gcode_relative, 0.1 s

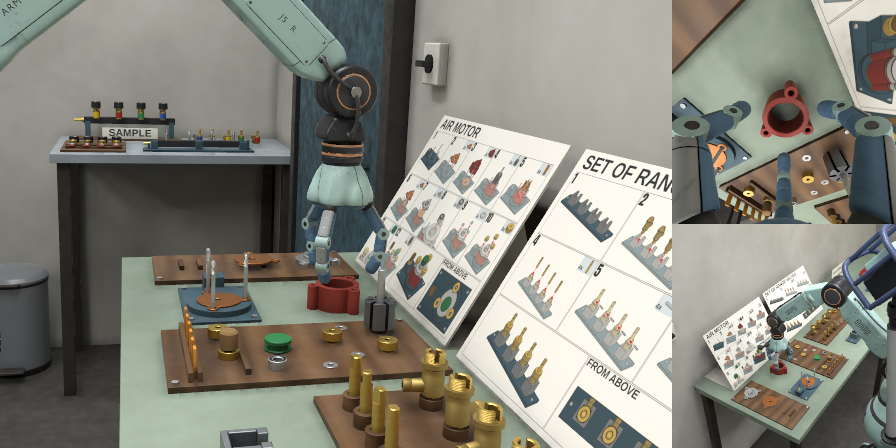R 534 25 56, 0 0 -100, 43 -90 0, 85, tips 0 -50 146, 44 25 146, -44 25 147. Base. Camera 225 -1052 364, 27 94 -22, 96 -26 4

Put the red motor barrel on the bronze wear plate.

G91 G1 X0.4 Y-1.0 Z-9.5 A0.0 B0.0 C0.0 S84.3
